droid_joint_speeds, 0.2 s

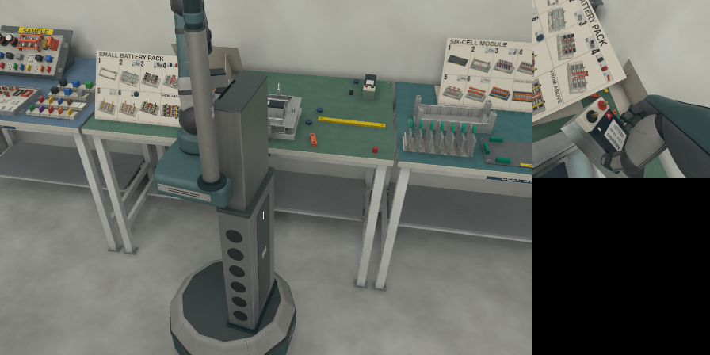R joints 68 11 121 10 -15, 253 -469 1072, -13 -9 -99, 55 -83 0, 48, tips 16 14 124, 21 78 126, 3 78 125. Torso joints 683. Base. Camera -577 1143 1947, 26 -73 -63, -95 -32 -1

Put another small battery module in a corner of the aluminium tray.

[0.00, 0.01, 0.00, 0.00, 0.00, 0.65, 0.000, 0.000, 0.000, 0.000, 0.000, 0.000, 0.000, 0.000, 0.000, 0.000, -0.001, 0.000, -0.47]
